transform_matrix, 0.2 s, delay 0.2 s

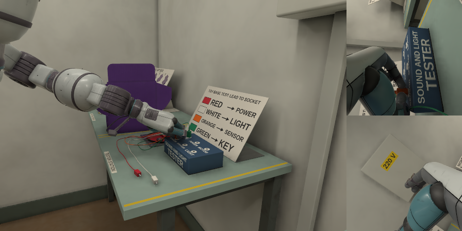R 690 -4 612, 68 72 -9, 73 -69 0, 119, tips 21 -13 152, 30 130 154, 6 130 155. L 801 185 66, 69 37 -62, -57 80 -17, 0, tips 21 -42 132, 27 -70 136, 9 -56 78. Camera 569 -519 335, 28 93 -25, 96 -29 1
right matrix: 0.060 0.727 0.684 0.690 0.063 -0.686 0.724 -0.004 0.996 -0.001 -0.087 0.612; gripper: 0.119; thumb: 0.021 -0.013 0.152; index: 0.030 0.130 0.154; middle: 0.006 0.130 0.155
left matrix: -0.436 -0.572 0.695 0.801 -0.470 0.803 0.367 0.185 -0.768 -0.167 -0.619 0.066; gripper: 0.000; thumb: 0.021 -0.042 0.132; index: 0.027 -0.070 0.136; middle: 0.009 -0.056 0.078

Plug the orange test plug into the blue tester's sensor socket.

right matrix: 0.060 0.727 0.684 0.691 0.063 -0.686 0.724 -0.004 0.996 -0.001 -0.087 0.612
left matrix: -0.435 -0.573 0.695 0.802 -0.469 0.803 0.368 0.186 -0.769 -0.166 -0.618 0.055; thumb: 0.026 -0.060 0.124; index: 0.031 -0.053 0.125
